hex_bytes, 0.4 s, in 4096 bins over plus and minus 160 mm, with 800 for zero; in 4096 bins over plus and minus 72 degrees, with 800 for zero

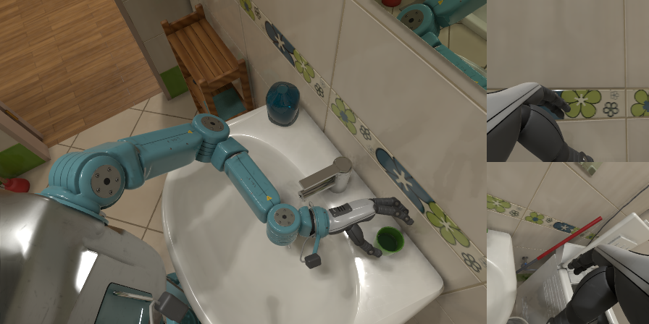R -29 468 -74, 0 100 0, 96 0 -29, 96, tips 15 -12 123, 21 106 124, 4 106 125. L 210 701 178, 76 54 -36, -63 49 -60, 75, tips 15 -2 125, 21 -92 126, 4 -92 125. Camera 1712, -12 88 46, 99 13 0

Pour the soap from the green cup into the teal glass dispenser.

80080080080080080000080080080080080080080080080063F85D7DC7B37E2630363800800800800800800800800800
